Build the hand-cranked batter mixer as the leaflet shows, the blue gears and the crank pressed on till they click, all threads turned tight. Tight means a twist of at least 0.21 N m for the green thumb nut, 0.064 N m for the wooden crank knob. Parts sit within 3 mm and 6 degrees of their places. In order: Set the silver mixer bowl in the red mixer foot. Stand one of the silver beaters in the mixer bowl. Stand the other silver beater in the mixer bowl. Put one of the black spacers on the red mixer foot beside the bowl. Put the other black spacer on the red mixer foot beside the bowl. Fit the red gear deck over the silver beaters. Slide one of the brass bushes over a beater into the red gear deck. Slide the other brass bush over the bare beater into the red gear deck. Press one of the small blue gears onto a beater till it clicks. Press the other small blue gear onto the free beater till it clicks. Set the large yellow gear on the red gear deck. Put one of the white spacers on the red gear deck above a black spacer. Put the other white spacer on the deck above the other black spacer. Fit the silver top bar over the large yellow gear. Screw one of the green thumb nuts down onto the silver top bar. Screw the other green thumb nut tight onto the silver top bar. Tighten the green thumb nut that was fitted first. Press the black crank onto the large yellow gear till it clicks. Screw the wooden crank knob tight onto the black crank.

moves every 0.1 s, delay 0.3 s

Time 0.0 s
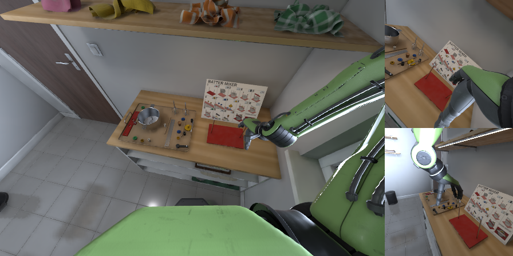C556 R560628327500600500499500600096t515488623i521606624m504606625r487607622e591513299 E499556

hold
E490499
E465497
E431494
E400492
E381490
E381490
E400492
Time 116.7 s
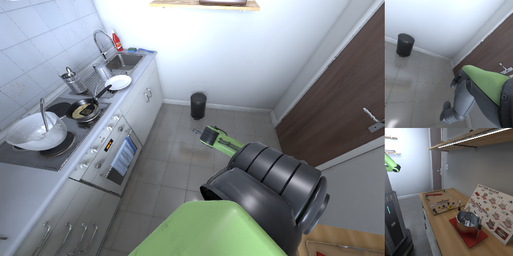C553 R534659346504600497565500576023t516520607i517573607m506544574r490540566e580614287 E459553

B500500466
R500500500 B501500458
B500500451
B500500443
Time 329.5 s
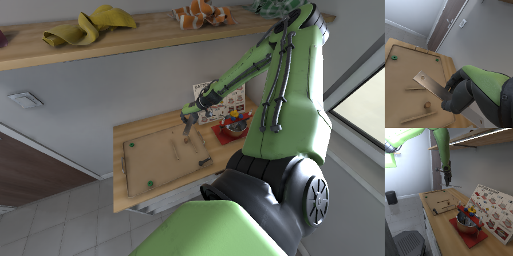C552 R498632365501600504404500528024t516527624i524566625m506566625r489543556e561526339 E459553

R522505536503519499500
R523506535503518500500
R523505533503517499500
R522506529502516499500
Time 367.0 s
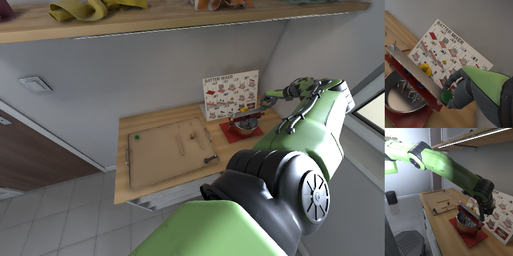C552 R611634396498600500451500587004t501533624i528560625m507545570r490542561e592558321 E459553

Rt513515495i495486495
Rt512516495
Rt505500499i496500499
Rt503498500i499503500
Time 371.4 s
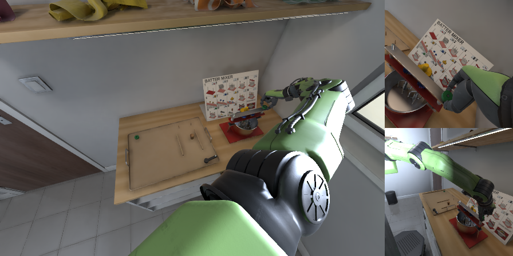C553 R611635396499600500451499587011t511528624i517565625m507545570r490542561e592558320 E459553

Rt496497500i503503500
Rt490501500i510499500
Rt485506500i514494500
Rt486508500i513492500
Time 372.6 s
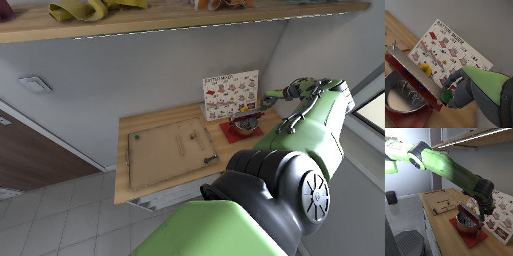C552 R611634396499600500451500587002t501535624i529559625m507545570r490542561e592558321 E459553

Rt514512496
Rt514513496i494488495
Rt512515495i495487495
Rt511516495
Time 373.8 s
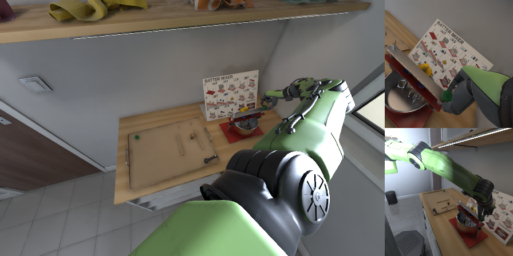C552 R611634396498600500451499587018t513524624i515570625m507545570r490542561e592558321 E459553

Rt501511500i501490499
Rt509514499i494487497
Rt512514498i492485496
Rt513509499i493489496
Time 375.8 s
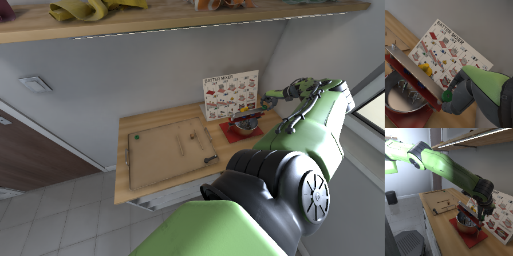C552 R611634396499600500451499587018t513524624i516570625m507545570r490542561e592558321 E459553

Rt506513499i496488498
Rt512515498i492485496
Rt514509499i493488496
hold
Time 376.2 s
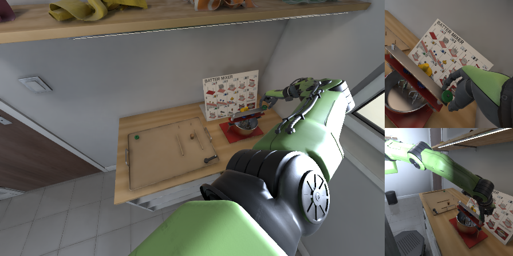C552 R611635396499600500451500587007t497531624i531562625m507545570r490542561e592558321 E459553

Ri493488496
Rt513510498i493488495
Rt514512497i493488495
Rt514513496i493487495
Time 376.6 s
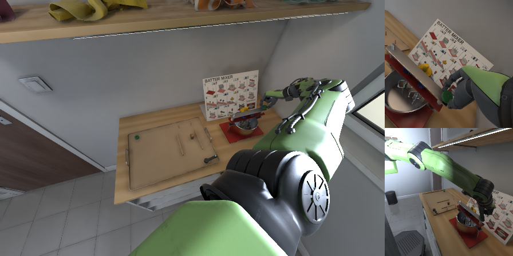C552 R611634396499600500451499587005t501533624i529561626m507545570r490542561e592558321 E459553

Rt513514495
Rt512515495i495486495
hold
Rt503500499i496500499
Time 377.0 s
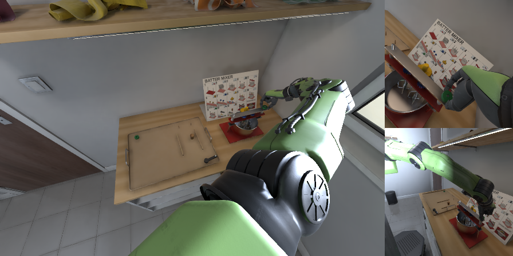C552 R611634396499600500451499587010t507530625i523564626m507545570r490542561e592558320 E459553

Rt500497499i498503499
Rt500495499i499504499
Rt497497500i503502500
Rt491500500i509500500
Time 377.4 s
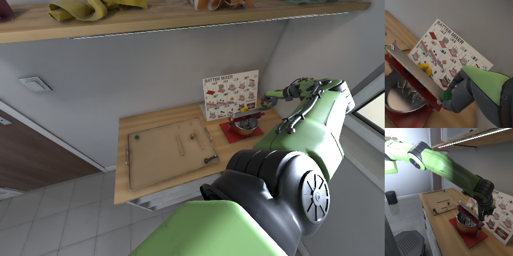C552 R611635396499600500451499587013t514528624i516567626m507545570r490542561e592558320 E459553

Rt486505500i514495500
R499500500t486508500i514492500
Rt492509500i507492500
Rt502511500i499490499
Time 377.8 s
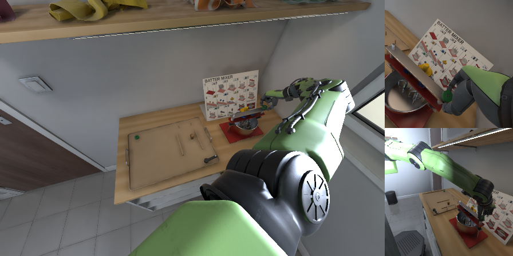C552 R611635396498600500451499587018t510524624i519570625m507545570r490542561e592558321 E459553

Rt510514499i493486496
Rt512514498i492486495
Rt513509499i494490496
Rt513508499i494490496
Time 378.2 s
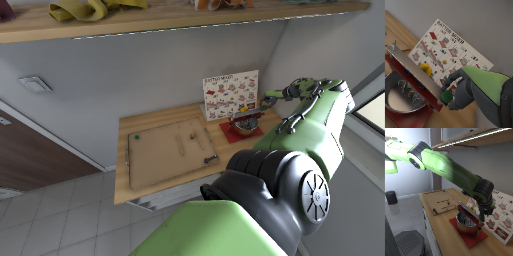C552 R611635396499600500451500587004t498534624i531560625m507545570r490542561e592558321 E459553

Rt514509498i494490496
Rt513510497i493489495
Rt513512496i493489495
Rt513513496i494488495
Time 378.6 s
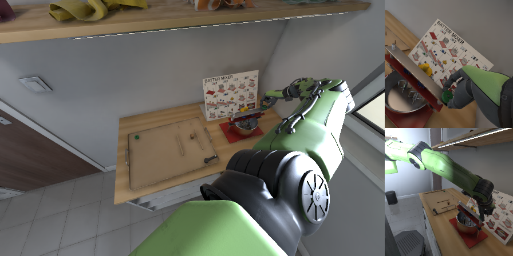C552 R611635396499600500451499587004t502534624i528560625m507545570r490542561e592558321 E459553

Rt512514495i495487495
Rt511516495
Rt509516495
Rt502498500i499502500
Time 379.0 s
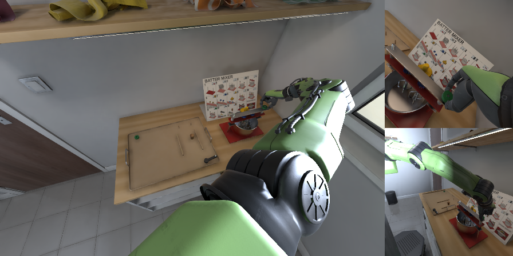C552 R611635396498600500451499587010t508529624i520564625m507545570r490542561e592558320 E459553

Rt500495499i499505500
Rt499496500i501505500
Rt494498500i506502500
Rt487503500i512497500
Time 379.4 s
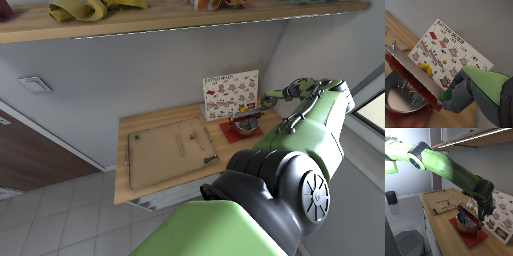C553 R611635396498600500451499587013t514528624i516566625m507545570r490542561e592558320 E459553

Rt484507500i514493500
Rt489509500i510492500
Rt498510500i502491499
Rt508513499i495487497
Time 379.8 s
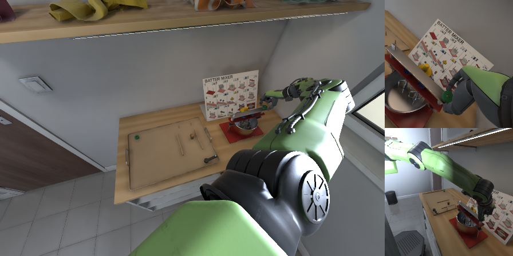C552 R611635396498600500451499587018t508524624i522569625m507545570r490542561e592558321 E459553

Rt512515498i492485496
Rt513509499i494489497
Rt513508499i494490496
Rt513509498
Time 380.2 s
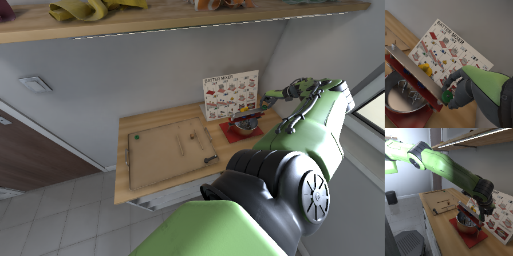C552 R611635396499600500451500587002t499535624i530559625m507545570r490542561e592558321 E459553

Rt513510497i493490495
Rt514511496
Rt514512496i494488495
Rt513514495i495487495
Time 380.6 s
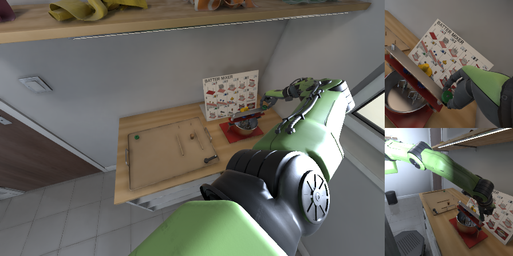C552 R611635396498600500451499587005t502533625i527560625m507545570r490542561e592558320 E459553

Rt512515495i495486495
Rt511516495i497486495
Rt504500500i497501500
Rt502497500i499504500
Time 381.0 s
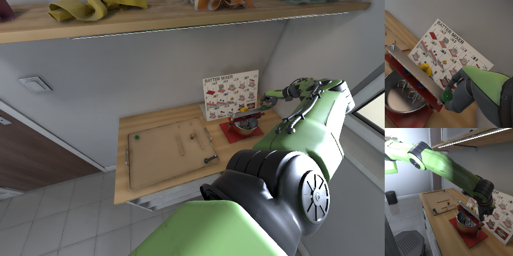C553 R611635396498600500451499587011t508529624i520564625m507545570r490542561e592558320 E459553

Rt501496500i500505500
Rt496498500i504503500
Rt489501500i510499500
R500500500t485506500i514494500
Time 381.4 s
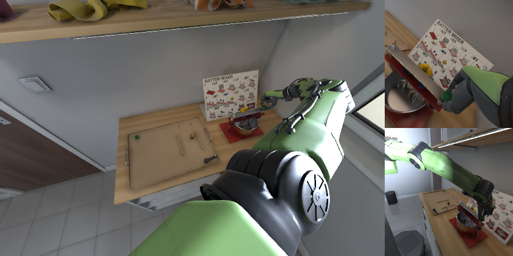C552 R611635396498600500451499587015t513526624i515567625m507545570r490542561e592558320 E459553

Rt486508500i513492500
Rt494509499i506491499
Rt504512499i497489498
Rt511515498i492486496
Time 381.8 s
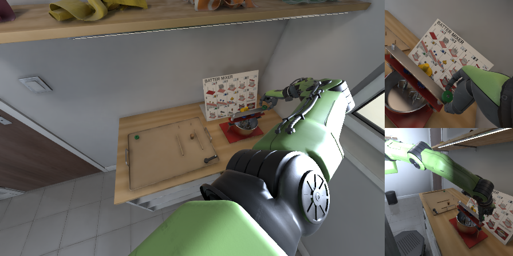C552 R611635396499600500451500587016t504526625i525568625m507545570r490542561e592558320 E459553

Rt514509500
Rt513509499i494489496
Rt513509499i494489496
Rt513510498
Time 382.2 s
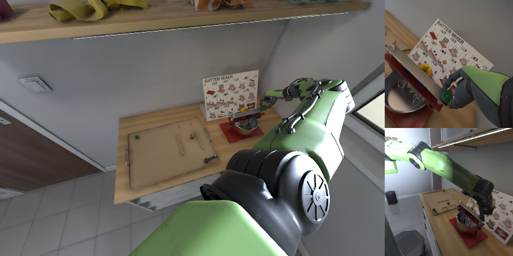C552 R611635396499600500451500587002t499535624i529560625m507545570r490542561e592558321 E459553

Rt514511497i493489495
Rt514512496i493489495
Rt514513496i493488495
Rt514515495i495486495
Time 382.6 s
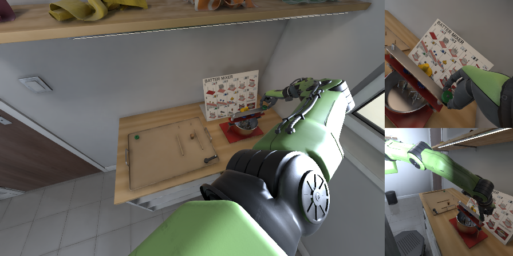C552 R611635396499600500451500587005t502532624i527561625m507545570r490542561e592558321 E459553

Ri497485495
Rt505500499i497500499
Rt503498499i499502499
Rt502496500i500504500
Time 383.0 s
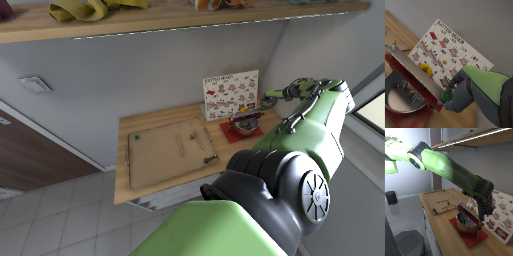C552 R611635396499600500451499587012t509528625i518565625m507545570r490542561e592558320 E459553

Rt499498500i502503500
Rt492500500i507500500
Rt486504500i512496500
Rt485508500i514493500
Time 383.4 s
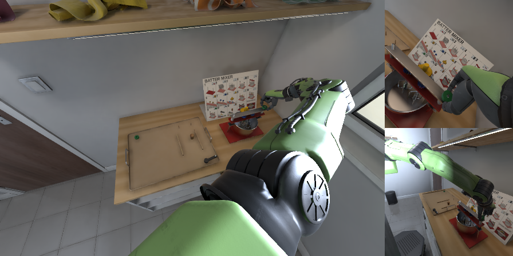C552 R611635396498600500451499587017t514525624i515569625m507545570r490542561e592558320 E459553

Rt491509500i509492500
Rt500511500i501490499
Rt509514499i494487497
Rt512514498i492485495
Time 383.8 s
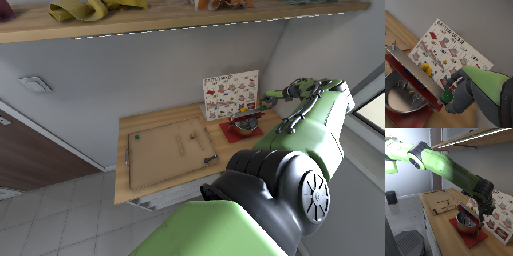C552 R611635396499600500451500587014t501527625i528566625m507545570r490542561e592558320 E459553

Rt514509499i494489496
Ri494489496
Rt513510498i493489496
Rt514510497i493489495
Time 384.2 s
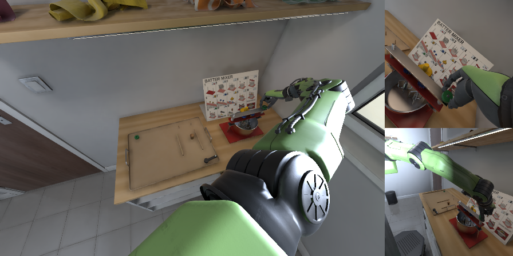C552 R611635396499600500451500587003t499534625i529560625m507545570r490542561e592558321 E459553

Rt514512496i493488495
Rt515513496i494487495
Rt514515495i494486495
Rt513516495
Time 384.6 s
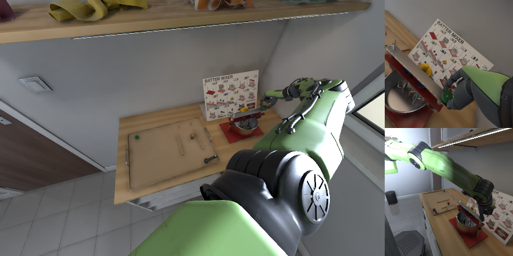C552 R611635396499600500451500587007t503531625i525562626m507545570r490542561e592558321 E459553

Ri498485495
Rt502499499i498501499
Rt500496499i499504499
Ri500504500
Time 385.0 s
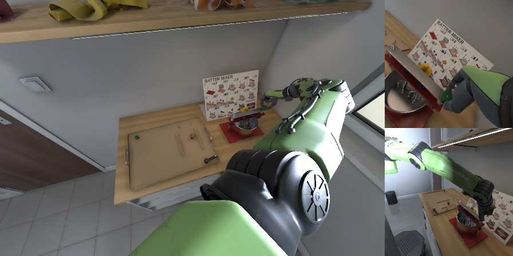C553 R611635396499600500451499587012t512528625i517566626m507545570r490542561e592558320 E459553

Rt495498500i505502500
Rt488502500i511498500
R500500500t484506500i514494500
Rt487508500i512492500
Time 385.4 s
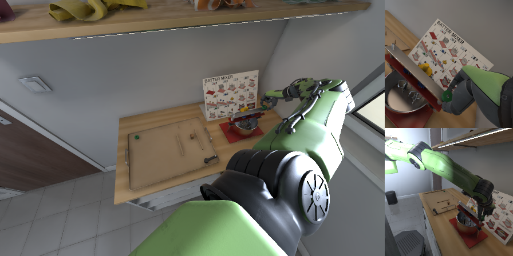C552 R611635396498600500451499587017t514525624i515569625m507545570r490542561e592558320 E459553

Rt496510500i504491499
Rt506513500i496488498
Rt512515499i492485496
Rt514509500i494489497
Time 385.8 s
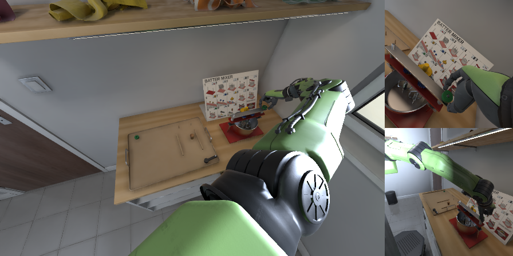C552 R611635396499600500451500587011t498529624i530565625m507545570r490542561e592558320 E459553

Rt513508499i494490496
Rt514509499i494490496
Rt513510497i493489495
Rt513511496i493489495
